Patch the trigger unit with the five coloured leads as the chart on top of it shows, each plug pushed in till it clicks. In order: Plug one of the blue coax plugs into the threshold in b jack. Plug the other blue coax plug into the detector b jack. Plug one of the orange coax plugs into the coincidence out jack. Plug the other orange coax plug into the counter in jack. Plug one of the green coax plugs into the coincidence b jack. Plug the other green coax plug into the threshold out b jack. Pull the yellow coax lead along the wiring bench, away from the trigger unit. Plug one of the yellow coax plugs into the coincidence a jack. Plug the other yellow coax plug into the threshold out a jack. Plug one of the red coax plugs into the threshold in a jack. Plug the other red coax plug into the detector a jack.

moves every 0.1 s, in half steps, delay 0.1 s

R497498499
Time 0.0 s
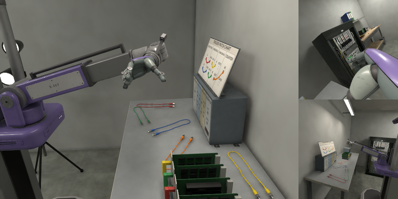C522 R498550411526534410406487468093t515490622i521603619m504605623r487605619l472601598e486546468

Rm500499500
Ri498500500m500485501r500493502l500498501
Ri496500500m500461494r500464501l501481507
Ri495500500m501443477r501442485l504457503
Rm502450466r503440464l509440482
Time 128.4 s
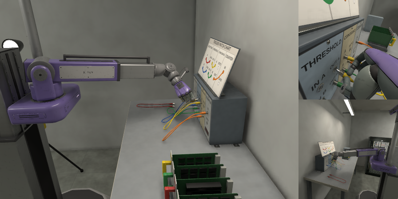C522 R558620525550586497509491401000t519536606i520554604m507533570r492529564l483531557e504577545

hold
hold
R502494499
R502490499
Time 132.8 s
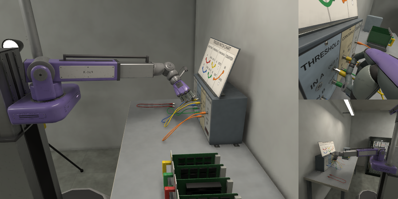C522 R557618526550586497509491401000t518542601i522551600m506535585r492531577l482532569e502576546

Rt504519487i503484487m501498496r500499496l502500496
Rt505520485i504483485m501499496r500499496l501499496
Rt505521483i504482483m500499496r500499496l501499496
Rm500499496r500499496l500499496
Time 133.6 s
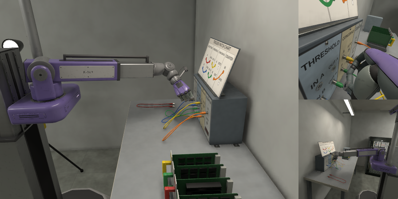C522 R557618526550586497509491401000t516543602i520551601m507532575r492528568l483530559e502576546

Rt502504497i501496496m500499496r500500496l500500496
Rt501499500i501500499m500499496r500500496l500500497
Rt501497501i501502500m500501498l500501500 B499502500
Ri501502500m500502502r499501500l500501505 B494510500
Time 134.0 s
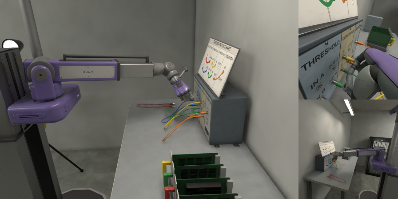C522 R557618526550586497509491401000t516542602i520552601m507530570r492528563l483530554e502576546

Rm500502505r499501503l500501507 B487522500
Rt501508495i501493495m500502507r499501505l500500508 B480533500
Rt503517488i503486488m500501504r500501503l501500505 B476540500
Rt504520485i505484486m500500499r500500497l501500500 B474543500
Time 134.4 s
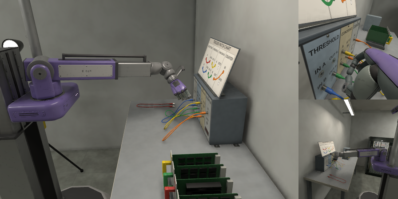C522 R552618534550586497510491401000t517541602i520552600m507533574r492529567l483531559e497576554

Rt503514490i504488491m500499496l501500496 B474543500
Rt502509494i503492494m500499496 B476538500
Rt501504497i501496496m500499496r500500496l500500496 B482530500
Rt500499500i501501499m500499496r500500496l500500496 B488520500
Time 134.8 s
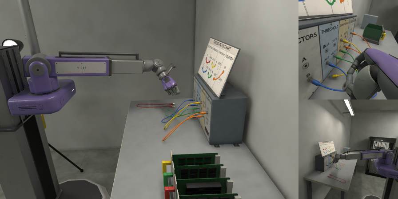C522 R540618553550586497509491401000t517543601i520552600m507532572r492529565l483531557e486576572

Rt500496502i501504501r500499497l500500499
Rm500501501r499500500l501500504
Rm500501505r500501503l501500507
Rt501510494i501492494m500502507r500501505l501501507
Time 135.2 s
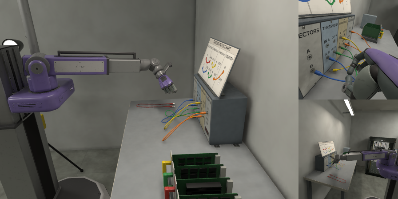C522 R537618557550586497509491401000t517539602i521555600m507532569r492528563l483530555e483576577

Rt503519486i503484487m500501505r500501502
Rt499497503i499504504m499504514r499502511l499502512
Rt500497504i500504504
hold
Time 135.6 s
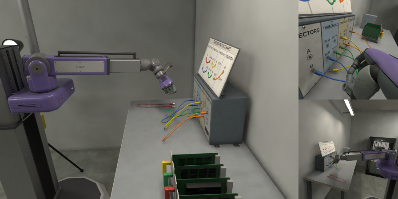C522 R538618557550586497509491401000t517542601i520552599m507534578r492530571l483531563e483576577

Rt500500501i500501501
Rt500502497i500499498m500500499
Rt502511491i502491493m500499496r500499497l501500498
R493496490498494501500t501509493i501492495m500499497
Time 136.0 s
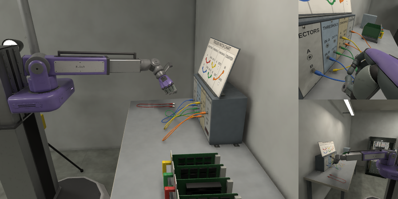C522 R538618557550586497509491401000t517541602i520555601m506536586r491532578l482532570e483576577

R486494478493486503500t500499501i500501501m500499500r500499498l501500500
R477490462488474507500t500490503i499510504m500501502r500500501l500500502
R471486447484464509500t499488504i498513505m500501503
R464484437483456512500t500490503
